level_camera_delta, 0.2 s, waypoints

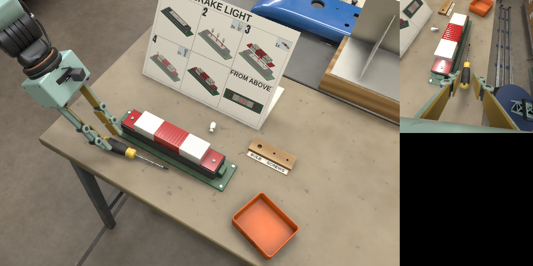R -223 828 535, 46 86 -21, -41 -1 -91, 40. Camera 890, 2 83 55, 100 -3 0

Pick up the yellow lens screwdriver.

R504522498501500500500
